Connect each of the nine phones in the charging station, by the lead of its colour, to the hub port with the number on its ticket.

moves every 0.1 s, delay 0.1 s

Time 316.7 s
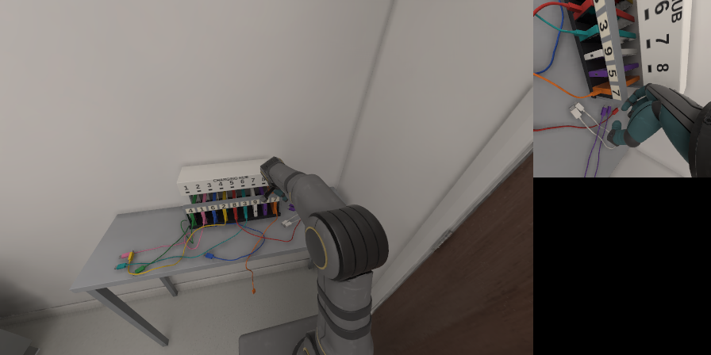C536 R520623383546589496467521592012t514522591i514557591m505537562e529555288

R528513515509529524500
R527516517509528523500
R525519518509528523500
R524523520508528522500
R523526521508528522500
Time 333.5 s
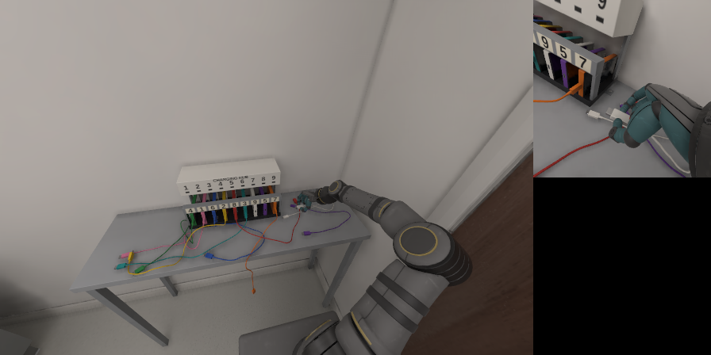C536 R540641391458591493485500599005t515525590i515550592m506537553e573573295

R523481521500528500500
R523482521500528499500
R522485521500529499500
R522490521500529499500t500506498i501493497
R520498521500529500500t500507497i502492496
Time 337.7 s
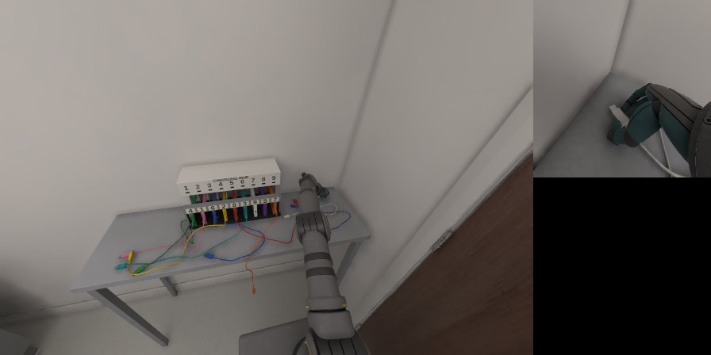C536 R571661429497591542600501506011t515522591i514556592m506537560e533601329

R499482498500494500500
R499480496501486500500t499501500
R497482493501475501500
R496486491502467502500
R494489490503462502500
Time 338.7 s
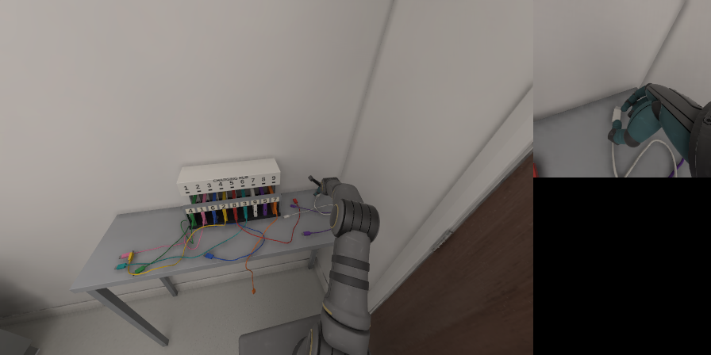C536 R565650423462588530565502576010t514523591i514556592m506537562e560581314

R497488495504472504500
R499493497503481504500
R500497498
hold
hold
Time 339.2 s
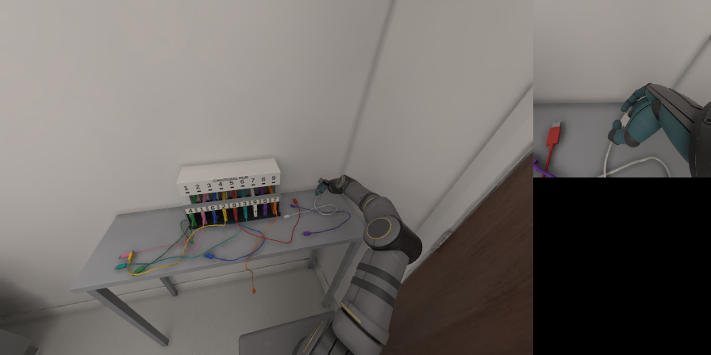C536 R563646420451585519536500593010t514523591i514556592m506537562e572589311

R500500500
hold
B498504500
B491514500
B483528500
B475540501
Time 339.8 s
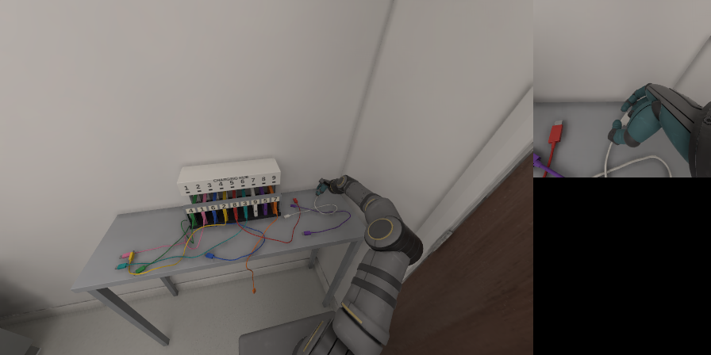C536 R563647420450585519536501593010t514523591i514556592m506537562e570589308

B472546501
B472545500
B478537500
B486523500
hold
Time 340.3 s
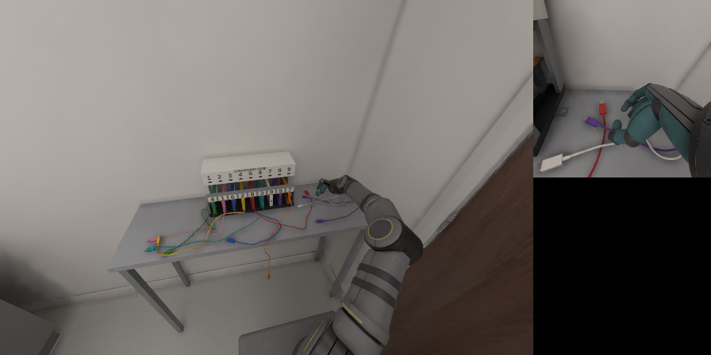C536 R564646421450585519536500593010t514523591i514556592m506537562e572589311

hold
hold
hold
hold
hold
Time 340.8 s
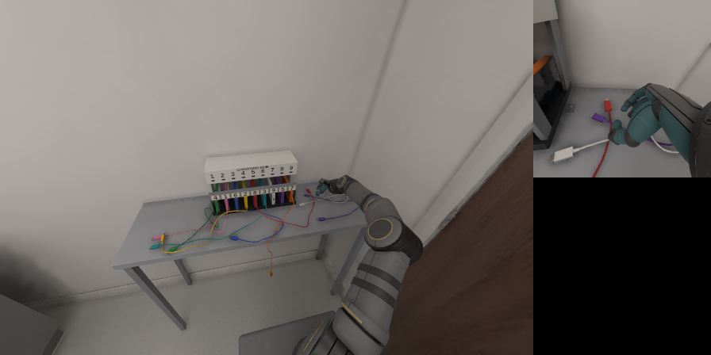C536 R564646420450585519536500593010t514523591i514556592m506537562e572589311

hold
R493505505
R485511510
R475518516
R471521519500501500500
R470522519
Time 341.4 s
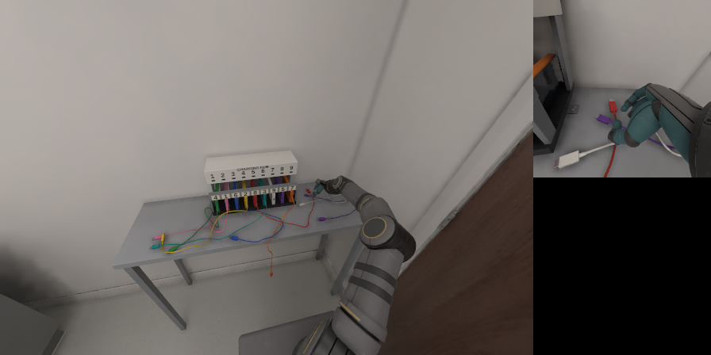C536 R558651424450585519536500593010t514523591i514556592m506537562e568592315

R473522517
R482519512
R491517506
R499512501
R503509499
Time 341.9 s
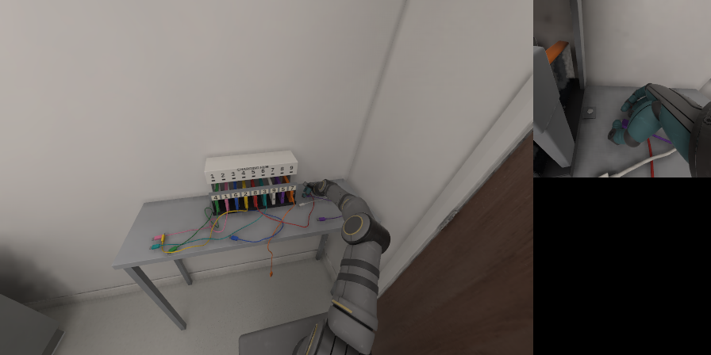C536 R550659430450585519536500593010t514523591i514556592m506537562e564598321

R508505497
R511503495
R513501494
R511501495
R507501497m499500501
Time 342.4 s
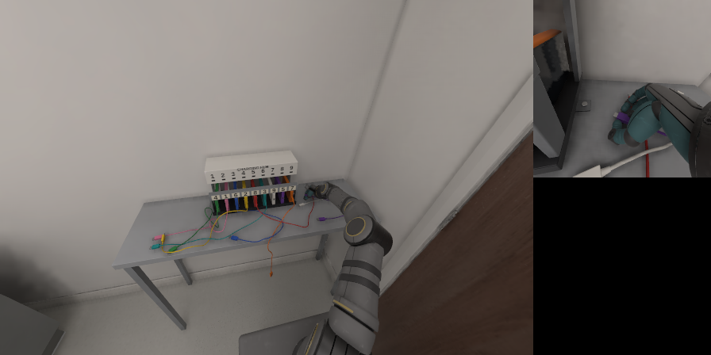C536 R553661428450585519536500593010t514523591i515556592m506537562e566598319

R503502499
hold
hold
hold
R502500500m501500500
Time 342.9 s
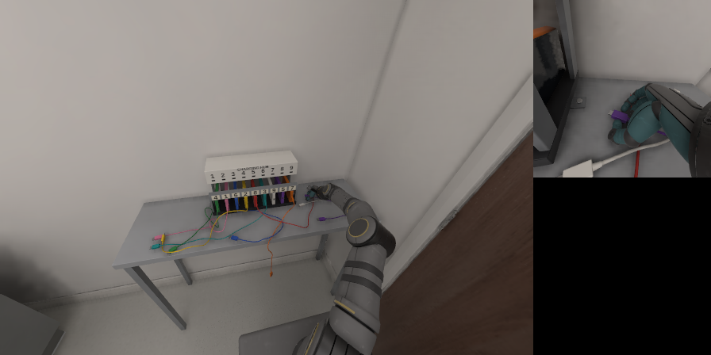C536 R555662428451585520536500593010t514523591i515556592m505537563e567598319

R503500499t500500499i499500500
R504500499
R502501499
hold
hold
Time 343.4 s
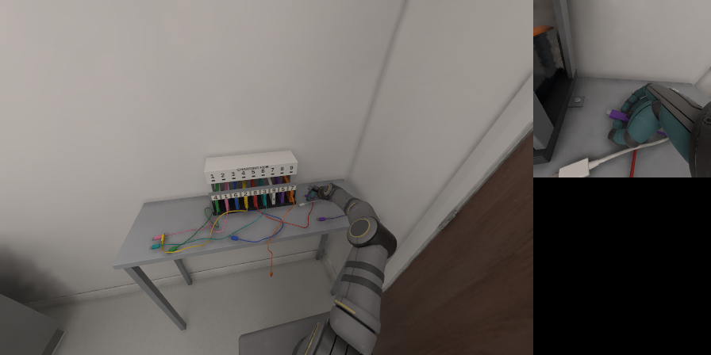C536 R555662427451585519536500593010t514523590i514556592m506537562e567598319

Rt500504500i500495500
hold
hold
Rt500503500i500495500
Ri501495500
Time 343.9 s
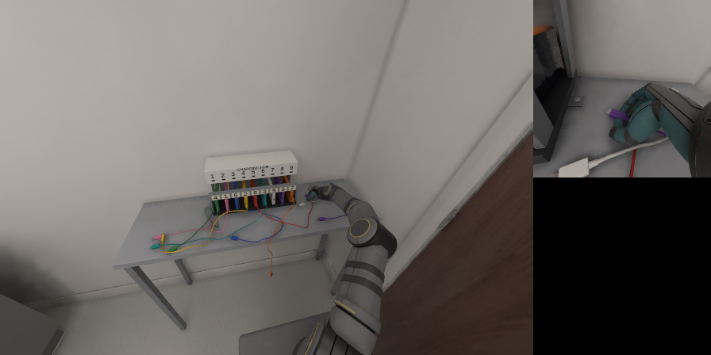C536 R556662427451585519536500593004t514527590i515551592m506537562e567598319

Rt500498500i500499500
Rt501501499i501497498m500500499
Rt501506497i501494496m500500497
Rt501510495i502491494
Rt500507496i501493496m500500497
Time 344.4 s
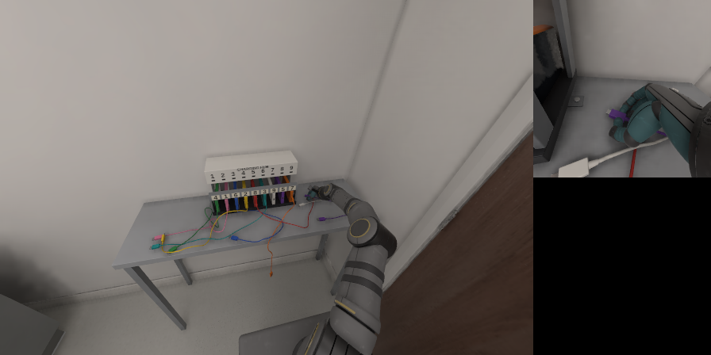C536 R556662427450585519536500593003t515527590i515549591m506537560e567598319

R500498500t500507497i501493497m500500497
R500494500
R500489500m500500497
R502483499t501504499i501496498
R503480499m500500497
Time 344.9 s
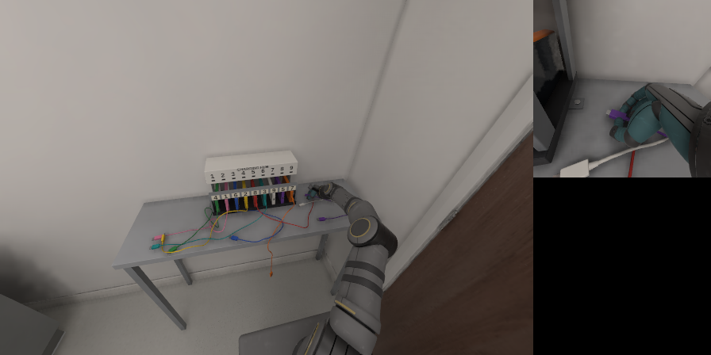C536 R556659427450585519536500593003t514527590i515549592m506537556e567597318

R504479499
R503484499m500500498
hold
hold
Rm500501499
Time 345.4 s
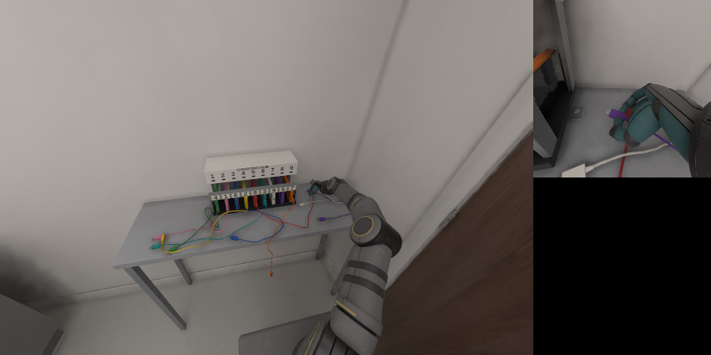C536 R557653427450585519536500593003t515527590i516549592m506537554e567594317

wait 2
R500497497498501502500t501506498i501493497
R500494493496503504500t500507497i501493496
R501489487492505508500t500508497i501492496
R501485482489508512500
R502482478485510516500
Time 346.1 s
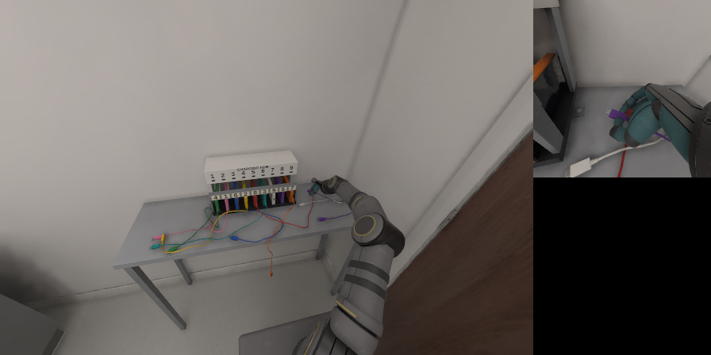C536 R557650423444582516541511591003t514527590i515549592m506538553e568591315

R501480475483511518500
R499481475482511519500
R496482476482512520500
R492485479482513520500t502510496i502490495
R488487481481513521500t502508497i502492496
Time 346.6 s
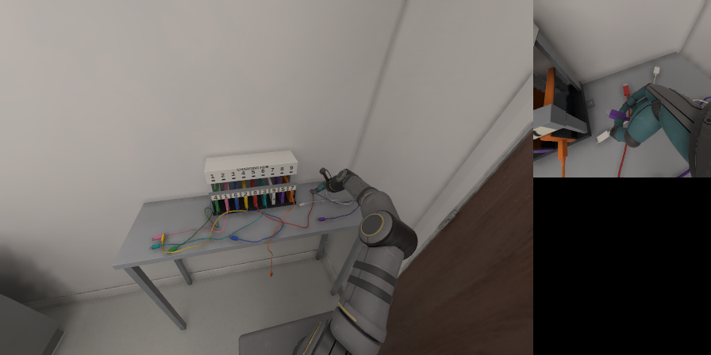C536 R555642412425566508548546575003t514527590i515549592m506538553e568584311

R486489483481514521500
R485489483481514522500e503497495
R484489483481514521500
R484489482482514521500
R482491484482514521500
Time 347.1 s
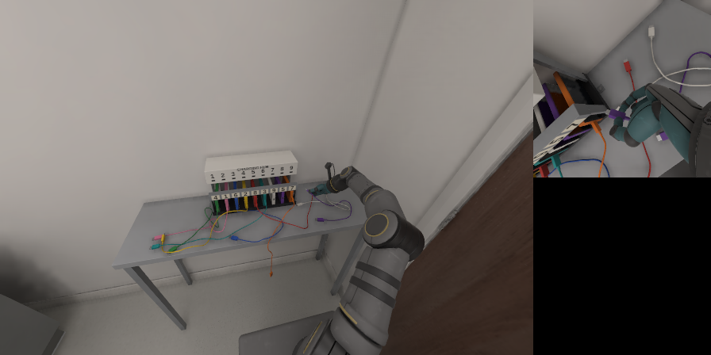C536 R548636405409541511541578547003t515528590i517549592m506538553e568582309

R480492485482514521500
R476494488483514521500
R472495490483514520500
R469497492484515520500
R468499493484514519500
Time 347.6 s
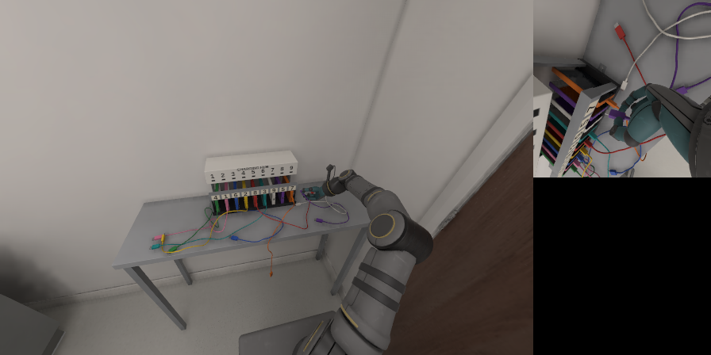C536 R537632400404516525520597516003t515528590i517549592m506538553e568579306

R468503493485513518500
R468508495487511515500
R471518497491508511500
R476526499494505507500
R484531500e506515508
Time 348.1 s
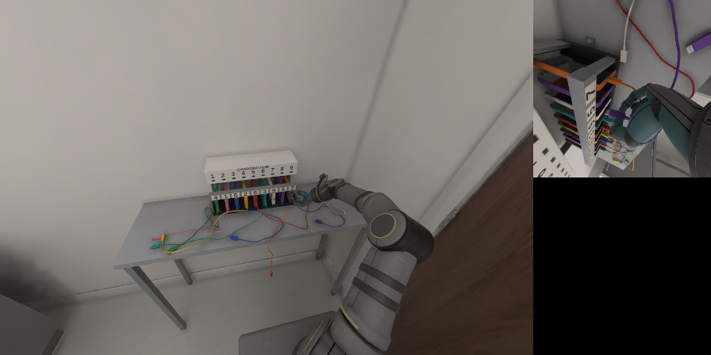C536 R524637398407501538500600497003t515528590i517549592m506538553e568579307

R491531501t501508497i501491495
R496525502500501500500
R499518502
R500510501
hold
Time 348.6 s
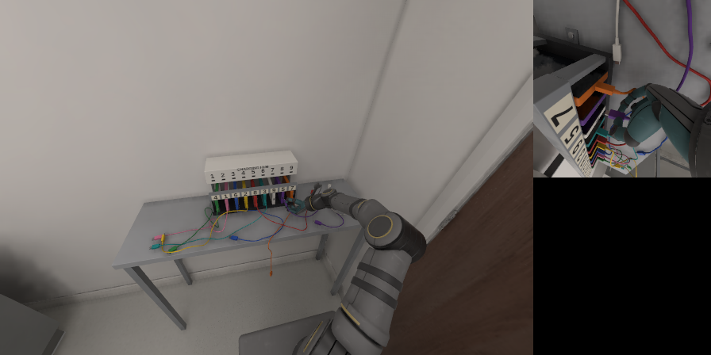C536 R522647399408500539499600496003t515527590i518548592m506538553e570584309

hold
hold
hold
hold
hold
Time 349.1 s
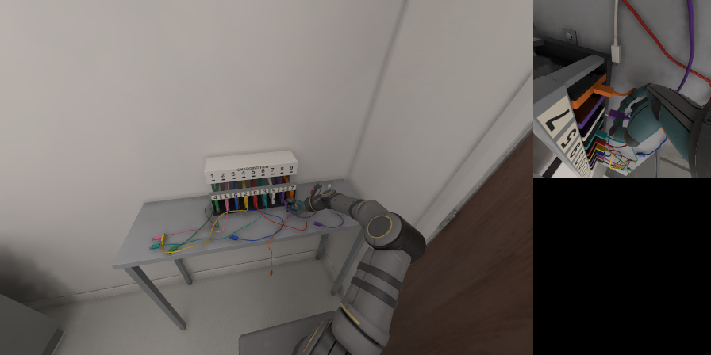C536 R522647399408501539499600496003t515527591i518548592m506538553e570584309

hold
hold
hold
hold
hold
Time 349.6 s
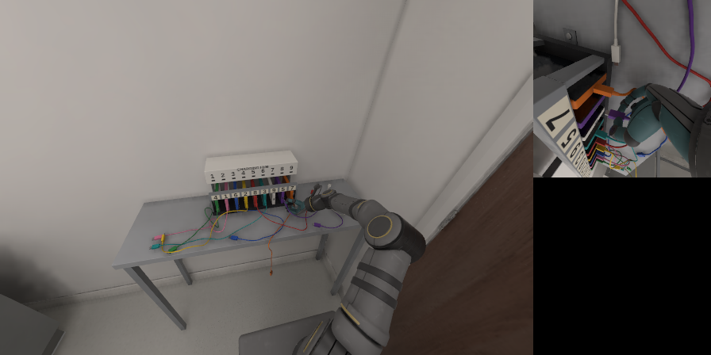C536 R522647399408501539499600496003t515527591i518548592m506538553e570584309

hold
hold
hold
hold
hold
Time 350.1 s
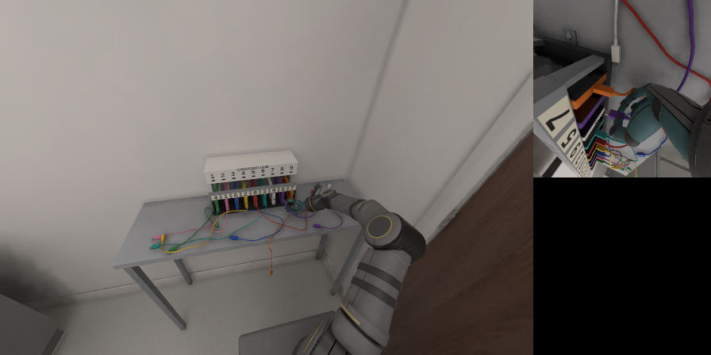C536 R522647399408501539499600496003t515527591i518548592m506538553e570584309

hold
hold
hold
hold
hold
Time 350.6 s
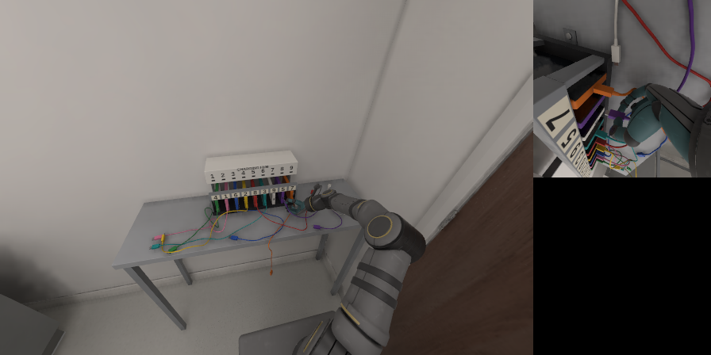C536 R522647399408501539499600496003t515527591i518548592m506538553e570584309

hold
hold
hold
hold
hold
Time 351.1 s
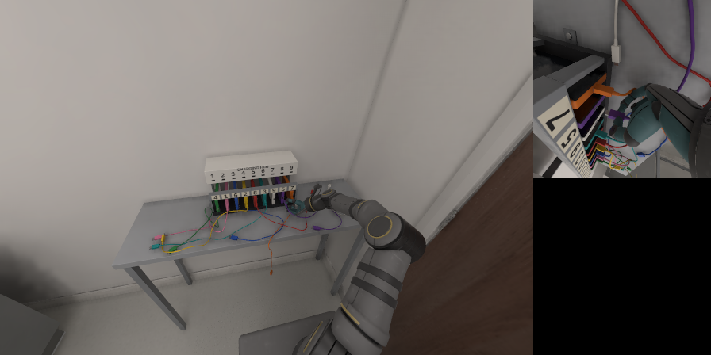C536 R522647399408501539499600496003t515527591i518548592m506538553e570584309

hold
hold
hold
hold
hold
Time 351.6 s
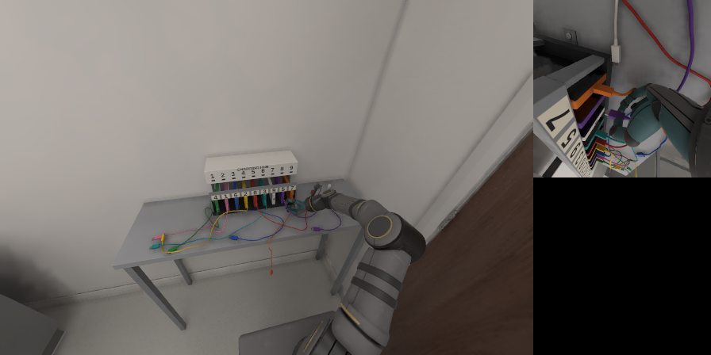C536 R522647399408501539499600496003t515527591i518548592m506538553e570584309

hold
R499500502498499500500
R499499503497499501500
R498499505495499501500
R498499506494500501500
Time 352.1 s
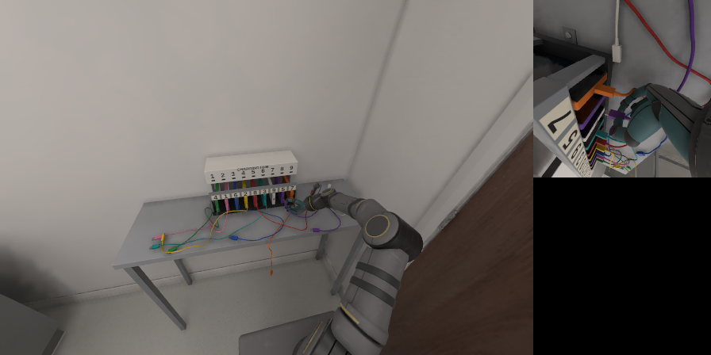C536 R521647399408501539498600493003t515527591i518548592m506538553e569585311

R497499507493500501500
R498500507493500501500
R498499506494499501500
R499500505495499500500
R499499503
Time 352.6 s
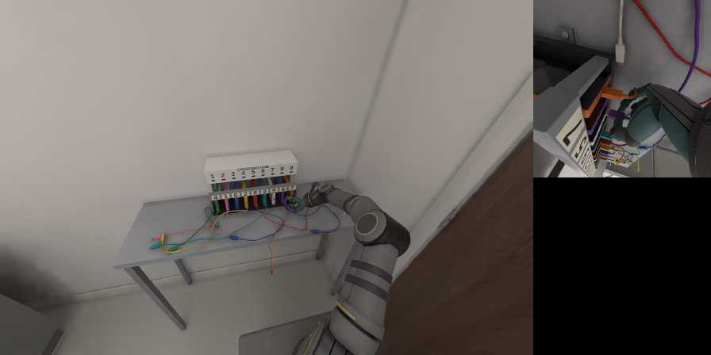C536 R520647402407504537497599483003t515527591i518548592m506538553e566587314

R499499502499500500500
hold
hold
R500500500
hold
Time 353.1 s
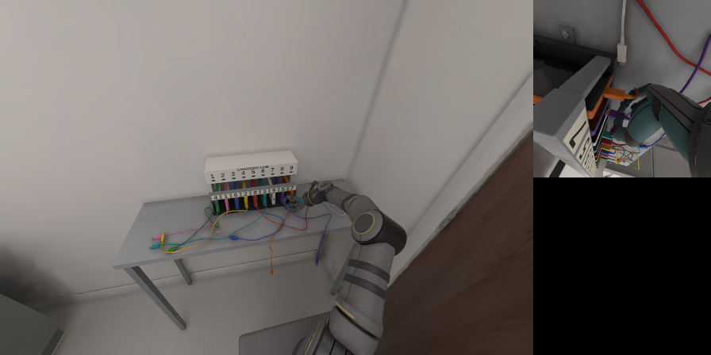C536 R520647402407504537497598482003t515527591i518548592m506538553e566588315

hold
hold
hold
hold
hold
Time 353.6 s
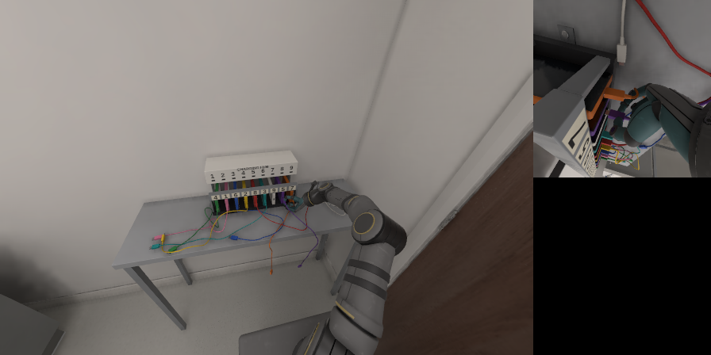C536 R520647402407504537497598482003t515527591i518548592m506538553e566588315

hold
hold
hold
hold
hold
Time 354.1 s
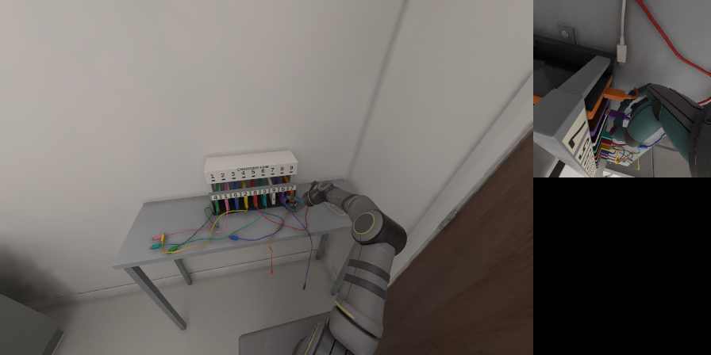C536 R520647402407504537497598482003t515527591i518548592m506538553e566588315

hold
hold
hold
hold
hold
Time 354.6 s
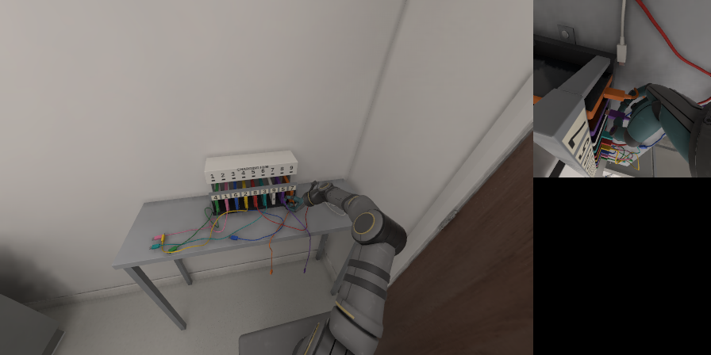C536 R520647402407504537497598482003t515527591i518548592m506538553e566588315

hold
hold
hold
hold
hold
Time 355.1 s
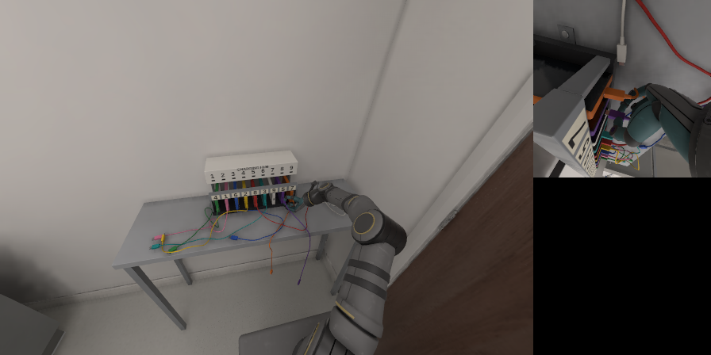C536 R520647402407504537497598482003t515527591i518548592m506538553e566588315

hold
hold
hold
hold
hold
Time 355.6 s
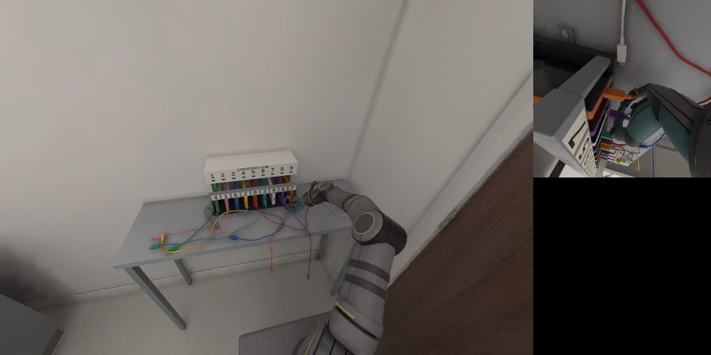C536 R520647402407504537497598482003t515527591i518548592m506538553e566588315

hold
hold
hold
hold
hold
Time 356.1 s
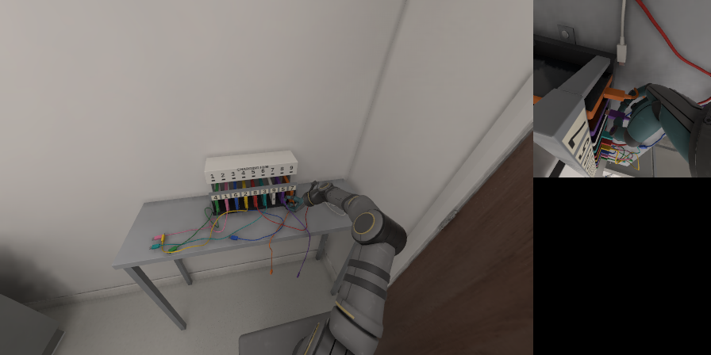C536 R520647402407504537497598482003t515527591i518548592m506538553e566588315

hold
hold
hold
hold
hold
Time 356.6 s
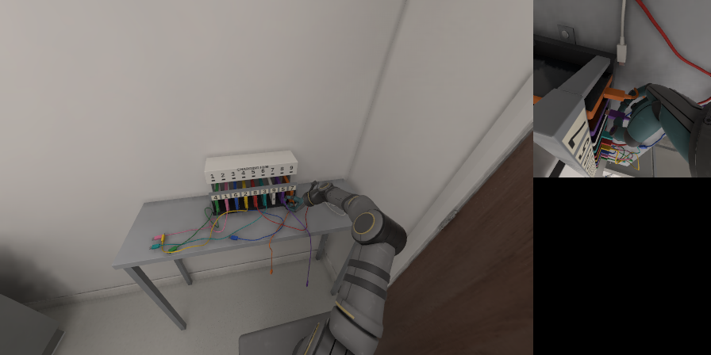C536 R520647402407504537497598482003t515527591i518548592m506538553e566588315

hold
hold
hold
hold
hold
